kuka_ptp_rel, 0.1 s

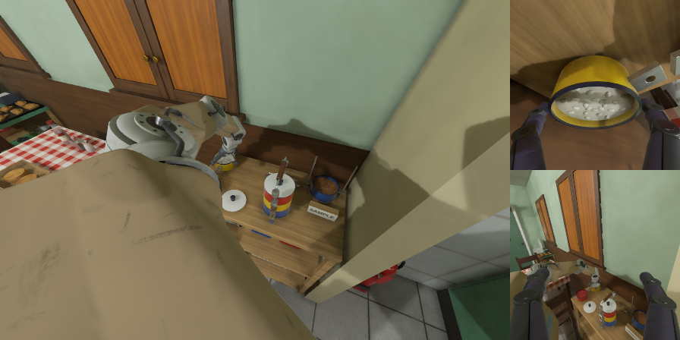R joints 93 33 -38 125 -49 10 -143, 277 20 1482, 5 99 -10, 99 -6 -12, 126, tips 0 -74 146, 0 74 147. L joints 57 59 -115 40 -38 -5 90, 269 763 828, -3 50 -87, -100 -6 0, 126, tips 0 73 146, 0 -72 146. Torso joints 619. Base. Head 60 47. Camera 56 72 1488, 34 59 -73, 87 -50 0

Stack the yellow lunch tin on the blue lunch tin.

L: GRIP(126.0)
